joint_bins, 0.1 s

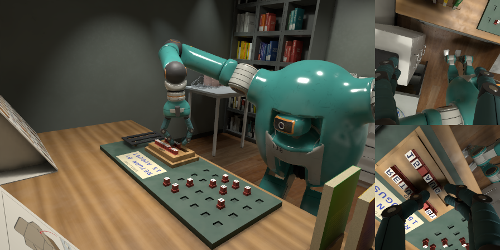R joints 144 101 -117 128 -74 78 93, 386 -312 74, -7 3 -100, -72 69 7, 24, tips 0 -22 146, 12 20 146, -12 19 147. L joints 150 97 -72 118 -46 115 -26, 329 277 321, 0 -1 -100, -1 -100 1, 126, tips 0 75 145, 12 -74 147, -12 -74 147. Torso joints 366. Base. Camera 1002 219 376, -75 -60 -29, -63 77 4

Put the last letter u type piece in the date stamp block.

135 121 122 124 132 126 130 50 128 129 128 128 128 128 128 128 128 127 128 128 128 128 127 128 255 128 128 128 128 128 128 128 128 128 129 128 128 128
